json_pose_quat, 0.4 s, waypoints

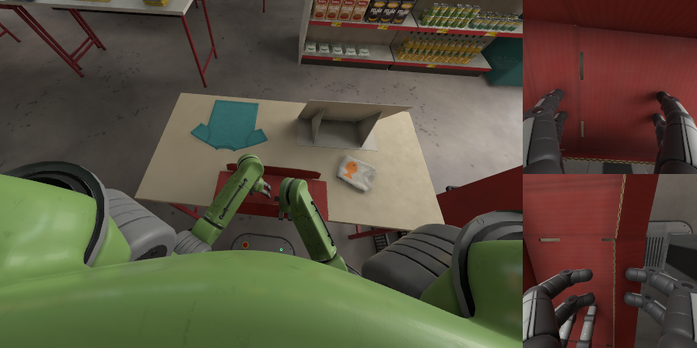R 300 -73 32, 10 -1 -99, -99 -2 -10, 41, tips 18 -29 131, 18 28 131, -18 27 130, -18 -29 131. L 349 74 15, 0 0 -100, 7 -100 0, 126, tips 18 74 147, 18 -74 147, -18 -74 147, -18 74 147. Base. Camera 89 7 781, 42 5 -91, 11 -99 0
{"right": {"position": [0.300, -0.073, 0.032], "rotation": [0.033, -0.713, 0.699, -0.041], "gripper": 0.041, "thumb": [0.018, -0.029, 0.131], "index": [0.018, 0.028, 0.131], "middle": [-0.018, 0.027, 0.130], "ring": [-0.018, -0.029, 0.131]}, "left": {"position": [0.349, 0.074, 0.015], "rotation": [0.000, -0.999, -0.034, -0.002], "gripper": 0.126, "thumb": [0.018, 0.074, 0.147], "index": [0.018, -0.074, 0.147], "middle": [-0.018, -0.074, 0.147], "ring": [-0.018, 0.074, 0.147]}, "base": [0.000, 0.000, 0.000]}

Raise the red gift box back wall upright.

{"right": {"position": [0.279, -0.073, 0.041], "rotation": [0.056, -0.711, 0.698, -0.064], "gripper": 0.039, "index": [0.018, 0.026, 0.130], "middle": [-0.018, 0.025, 0.130]}, "left": {"position": [0.346, 0.075, 0.005], "rotation": [0.001, -0.999, -0.033, 0.001], "gripper": 0.117, "thumb": [0.017, 0.071, 0.148], "index": [0.018, -0.072, 0.148], "middle": [-0.018, -0.064, 0.151], "ring": [-0.018, 0.067, 0.149]}}
